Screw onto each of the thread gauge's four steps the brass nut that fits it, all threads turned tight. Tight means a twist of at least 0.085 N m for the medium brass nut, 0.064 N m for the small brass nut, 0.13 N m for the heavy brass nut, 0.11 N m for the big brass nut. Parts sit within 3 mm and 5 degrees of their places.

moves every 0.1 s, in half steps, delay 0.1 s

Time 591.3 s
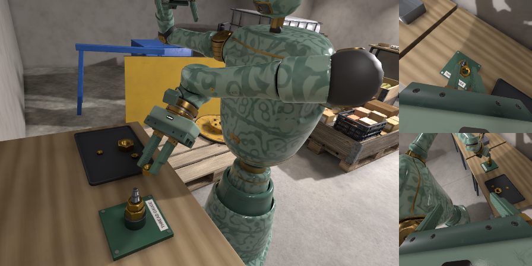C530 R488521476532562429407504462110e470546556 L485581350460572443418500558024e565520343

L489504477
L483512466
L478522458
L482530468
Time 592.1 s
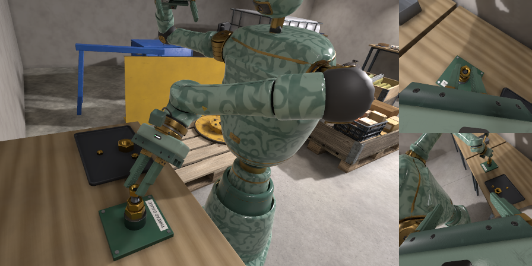C530 R488521476532562429407504463110e470546556 L480588341460572443418500558024e564526342

hold
hold
L502502500
L502506500
L502508500
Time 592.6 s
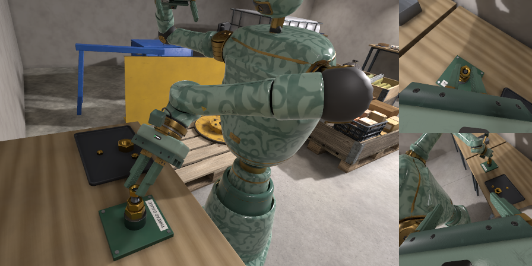C530 R488521476532562429407504463110e470546556 L480589341460572443418500558024e563526342

L500508500
L500508500
L502508500
L502508498
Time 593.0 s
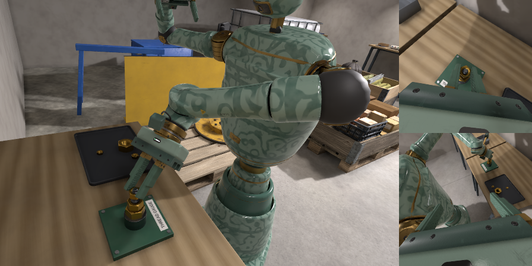C530 R488521476532562429407504463110e470546556 L480591341460572443418501558024e563527342

L502512498
L502500498
hold
hold
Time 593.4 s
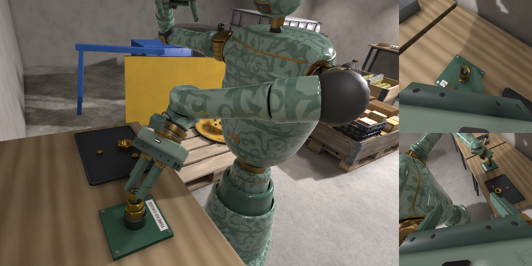C530 R488521476532562429407504463110e470546556 L480591341460571443418500558023e563527342

hold
hold
hold
L502500498500500500513
hold
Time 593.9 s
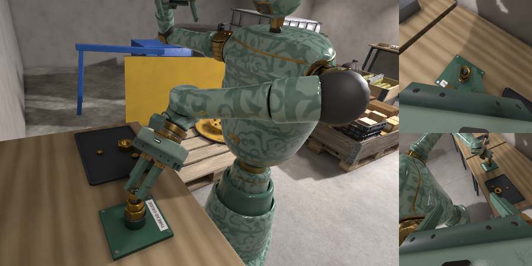C530 R488521476532562428407504463110e470546556 L480591341460571443419500558023e563527342

hold
hold
L502498500507494497500
L502498500520478494500
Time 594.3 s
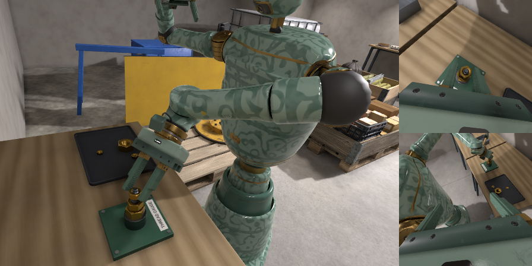C530 R488521476532562429407504462110e470546556 L480591341460572443418500558036e563527342

L502500500533458491500
L504502501543436489500
L505504503549420490500
L503502507550412496500
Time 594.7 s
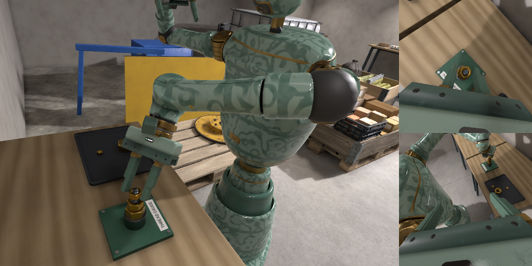C530 R488521476532562429407504463110e470546556 L480591341485588454403496524036e555529346

L503502507544410503500
L503502505538408512500
L503504503533406517500
L502504502529404518500
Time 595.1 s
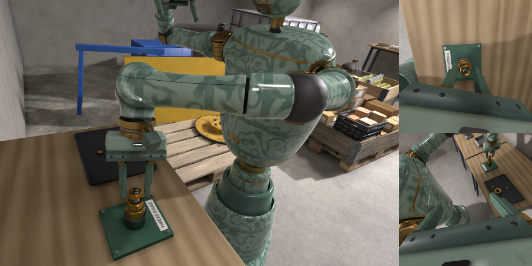C530 R488521476532562429407504463110e470546556 L481592342503598482410495456036e551534348

L500502502523404515500
L500500500514402511500
L502500502509406508500
L502500500503426505500
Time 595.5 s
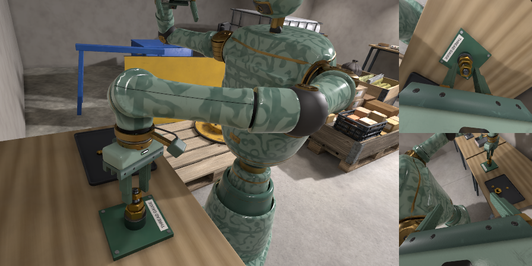C530 R488521476532562429407504463110e470546556 L480592343500600499461499408036e553539347

L502500500500450500500
L500500500500476500500
L500498500500494500500
hold
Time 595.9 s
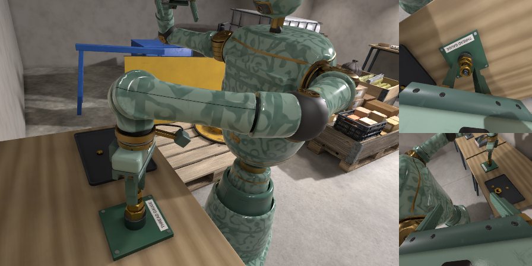C530 R488521476532562429407504463110e470546556 L480592343500600500491500400036e553539346

hold
L498498500500502500481
L494498499500508500500
L496498499500526500500
